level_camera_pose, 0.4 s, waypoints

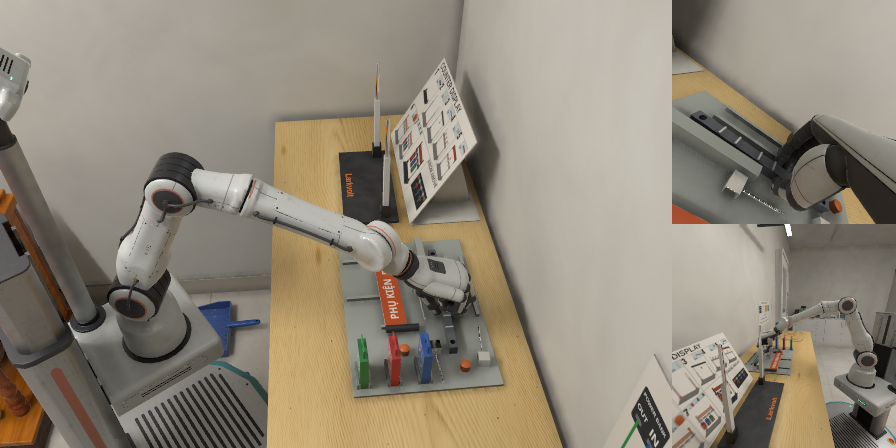R 214 1136 919, 13 99 1, 99 -13 6, 12, tips 22 49 176, 33 83 178, 9 82 178, -14 58 83, -30 58 75. Base. Camera 1168, -2 68 73, 100 3 0
R554784480513599501599487506012t500500500i500500500m500500500r500500500l500500500 B500500500

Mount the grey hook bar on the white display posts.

R554775480513599501599487506000t503528489i498488496m499487494r499503496l500502496
